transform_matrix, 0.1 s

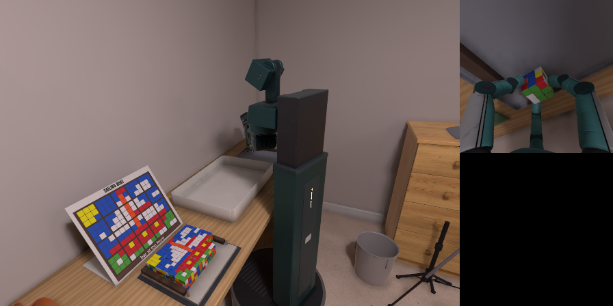R 558 -403 819, 21 4 -98, 67 72 17, 47, tips 0 -32 152, 27 16 152, -28 16 152. Base. Camera -584 768 1443, 71 -60 -38, -66 -75 -7
matrix: -0.714 0.670 0.205 0.558 0.690 0.722 0.043 -0.403 -0.119 0.173 -0.978 0.819; gripper: 0.047; thumb: 0.000 -0.032 0.152; index: 0.027 0.016 0.152; middle: -0.028 0.016 0.152
base: 0.000 0.000 0.000

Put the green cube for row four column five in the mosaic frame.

matrix: -0.714 0.670 0.206 0.558 0.690 0.722 0.044 -0.403 -0.119 0.173 -0.978 0.818; gripper: 0.031; thumb: 0.000 -0.020 0.148; index: 0.013 0.007 0.146; middle: -0.012 0.006 0.146
